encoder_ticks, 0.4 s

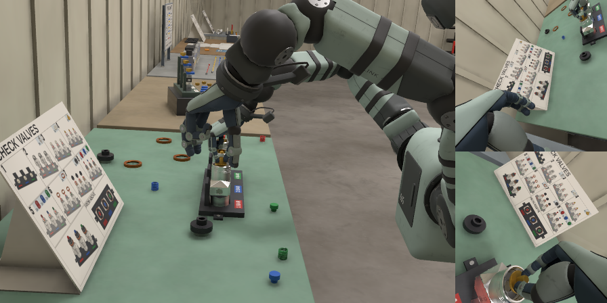R joints 141 39 50 100 47 -14 -48, 554 -187 138, 0 -1 -100, 92 39 0, 3, tips 13 27 104, 14 47 106, 6 37 56, -8 35 50. L joints 162 35 28 65 59 -62 -90, 505 347 315, -1 0 -100, -82 57 1, 66, tips 13 0 105, 20 -79 106, 5 -78 106, -8 -34 55. Torso joints 620. Base. Camera 409 1093 547, 10 -95 -29, -99 -12 5
3650,2491,2614,3186,2581,1893,1501,3,13,27,104,14,47,106,6,37,56,-8,35,50,3889,2450,2365,2784,2719,1344,1025,66,13,0,105,20,-79,106,5,-78,106,-8,-34,55,620,0,0,2048

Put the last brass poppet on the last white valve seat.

3635,2499,2606,3200,2566,1916,1501,0,15,33,103,14,41,103,6,37,56,-8,35,50,3889,2450,2365,2785,2719,1344,1025,66,13,0,105,20,-79,106,5,-78,106,-8,-34,55,621,0,0,2048
